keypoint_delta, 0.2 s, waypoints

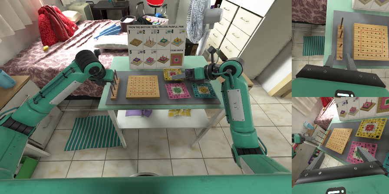R 175 380 460, -67 58 46, 73 41 55, 110. L -198 433 475, 6 89 45, 99 -1 -11, 36. Base. Camera 558, 0 76 65, 100 0 0

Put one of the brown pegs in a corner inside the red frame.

R499499500501502498500500501 L500503500496499501505499500 B500500500
